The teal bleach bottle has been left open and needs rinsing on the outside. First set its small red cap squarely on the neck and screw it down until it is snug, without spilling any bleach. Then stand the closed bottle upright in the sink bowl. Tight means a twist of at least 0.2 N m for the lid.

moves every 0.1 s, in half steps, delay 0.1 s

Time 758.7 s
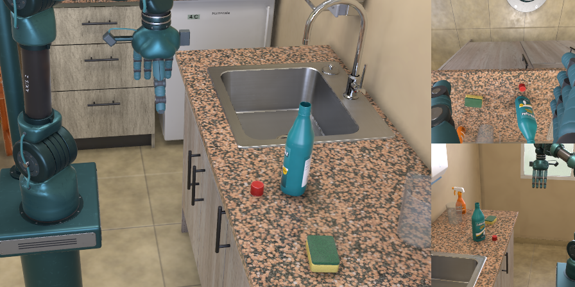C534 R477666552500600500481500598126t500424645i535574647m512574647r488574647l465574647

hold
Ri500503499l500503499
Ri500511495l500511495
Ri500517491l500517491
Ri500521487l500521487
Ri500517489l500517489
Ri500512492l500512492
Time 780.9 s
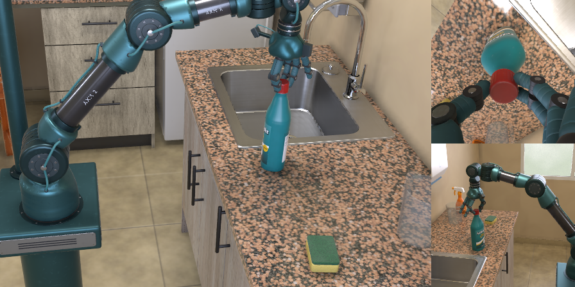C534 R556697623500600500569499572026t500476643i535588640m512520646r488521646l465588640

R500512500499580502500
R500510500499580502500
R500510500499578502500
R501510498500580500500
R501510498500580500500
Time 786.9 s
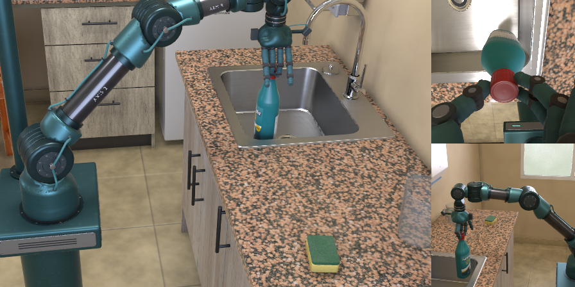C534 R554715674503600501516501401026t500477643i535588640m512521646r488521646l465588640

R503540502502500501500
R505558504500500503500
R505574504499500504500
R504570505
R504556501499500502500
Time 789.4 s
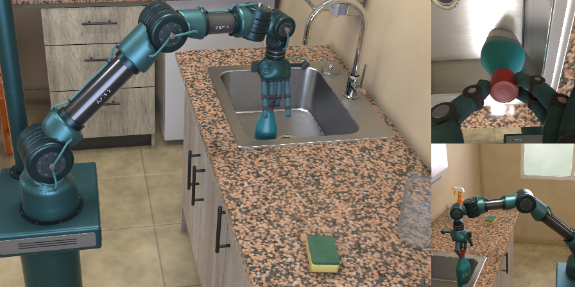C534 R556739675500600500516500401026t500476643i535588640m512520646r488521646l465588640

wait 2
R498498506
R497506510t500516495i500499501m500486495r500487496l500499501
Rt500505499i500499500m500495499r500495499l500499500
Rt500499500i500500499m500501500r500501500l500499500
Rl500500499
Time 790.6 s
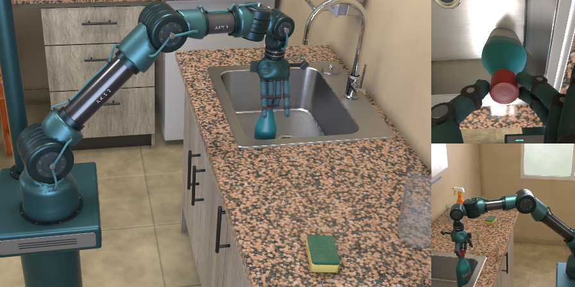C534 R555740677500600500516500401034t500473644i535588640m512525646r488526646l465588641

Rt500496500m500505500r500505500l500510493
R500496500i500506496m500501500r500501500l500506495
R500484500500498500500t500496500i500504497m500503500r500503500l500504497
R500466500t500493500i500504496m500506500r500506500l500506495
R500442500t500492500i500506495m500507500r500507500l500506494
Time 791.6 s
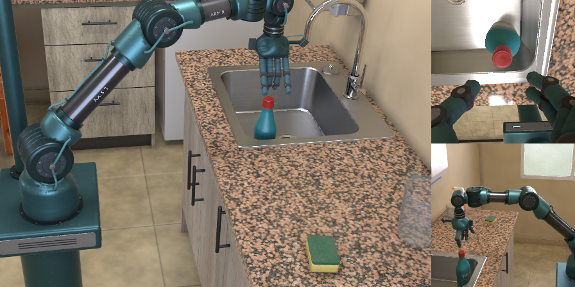C534 R551718674500600500517500401057t500462644i535601631m512536646r488537646l465600632

R458456479i500503497
R472472487l500504496
R485486494
hold
hold
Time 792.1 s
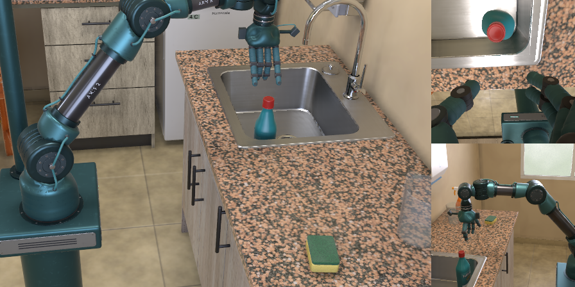C534 R544711671500600500517500401057t500461644i535600631m512536646r488537646l465600632

hold
hold
hold
hold
hold
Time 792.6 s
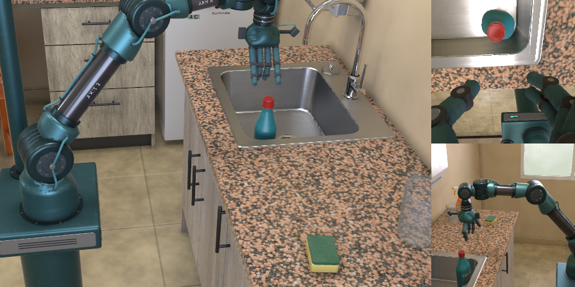C534 R544711671500600500517500401057t500461644i535601631m512536646r488537646l465600632

hold
hold
hold
hold
hold
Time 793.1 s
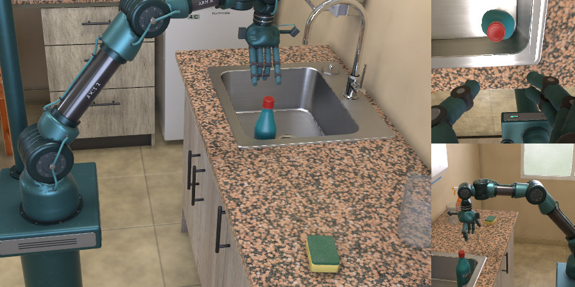C534 R544711671500600500517500401057t500461644i535601631m512536646r488537646l465600632

done
